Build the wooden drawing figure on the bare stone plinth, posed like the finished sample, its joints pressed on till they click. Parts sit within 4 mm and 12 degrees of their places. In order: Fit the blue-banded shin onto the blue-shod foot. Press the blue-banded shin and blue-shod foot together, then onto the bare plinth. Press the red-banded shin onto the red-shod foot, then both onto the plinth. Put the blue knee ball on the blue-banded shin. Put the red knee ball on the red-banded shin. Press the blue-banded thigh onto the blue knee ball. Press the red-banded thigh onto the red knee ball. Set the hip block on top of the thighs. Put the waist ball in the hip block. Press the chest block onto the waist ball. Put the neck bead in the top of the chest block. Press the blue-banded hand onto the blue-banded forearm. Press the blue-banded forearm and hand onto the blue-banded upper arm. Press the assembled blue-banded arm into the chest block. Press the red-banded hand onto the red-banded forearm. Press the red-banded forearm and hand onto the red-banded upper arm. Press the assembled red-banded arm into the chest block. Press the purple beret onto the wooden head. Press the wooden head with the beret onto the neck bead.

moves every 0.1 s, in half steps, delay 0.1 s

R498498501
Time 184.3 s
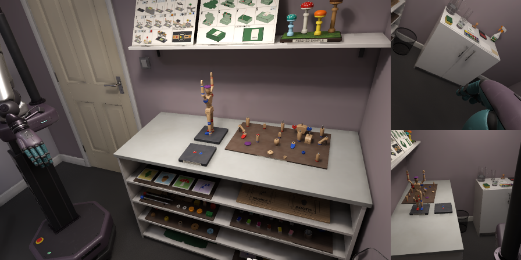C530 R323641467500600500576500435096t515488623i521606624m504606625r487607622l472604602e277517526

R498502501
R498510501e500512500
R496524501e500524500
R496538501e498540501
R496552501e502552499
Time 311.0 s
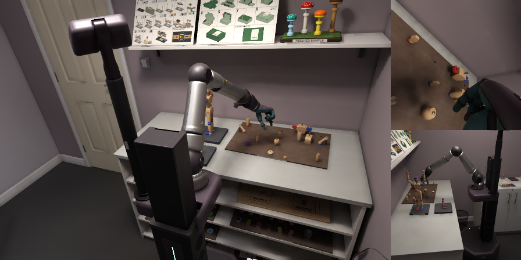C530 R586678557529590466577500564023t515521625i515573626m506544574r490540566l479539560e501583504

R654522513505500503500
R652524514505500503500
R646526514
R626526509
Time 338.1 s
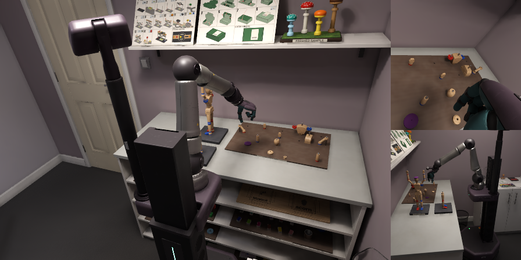C530 R556664552498599510598500519027t515518624i515575625m506543574r490540566l479539560e486566478

R648532500530540502500
R646534501531540499500
R644536501531538499500
R642538502530538497500
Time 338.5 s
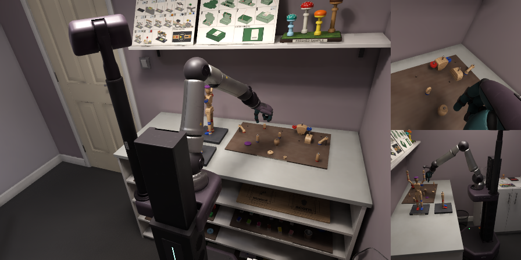C530 R581669554501596528600500496027t515518624i515575625m506543574r490540566l479539560e495572488

R642540502530538495500
R640542503529538493500
R641544505529538493500
R638546503529538492500
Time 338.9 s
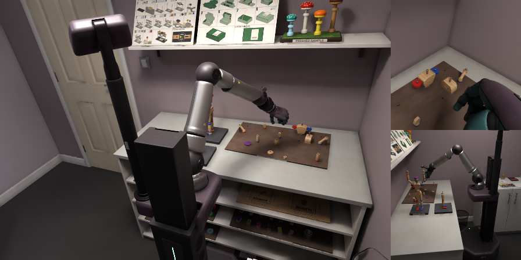C530 R600675555509592539598500478027t515518624i515575625m506543574r490540566l479539560e505581498

R638548503528536490500
R636550502528536488500
R632552503528536488500
R626552503525534486500
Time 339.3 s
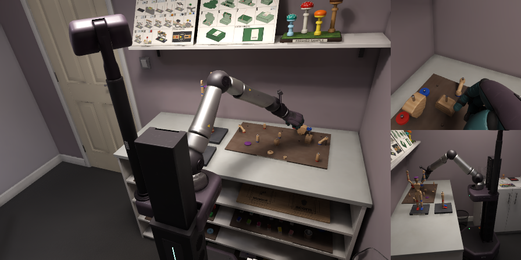C530 R622682557521584549592500460027t515518624i515575625m506543574r490540566l479539560e516595507

R605548503521528487500e555602544
R584544502516522489500
R557536502512514492500
R536530502507510496500
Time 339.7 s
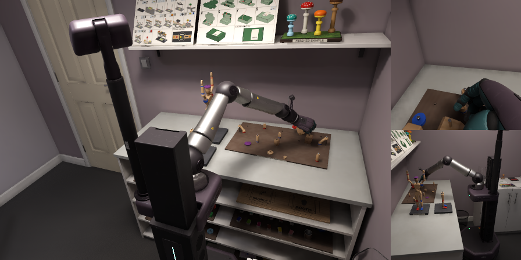C530 R638690558533578554586500448027t515518624i515575625m506543574r490540566l479539560e523608513

R519520501505506496500
hold
hold
hold
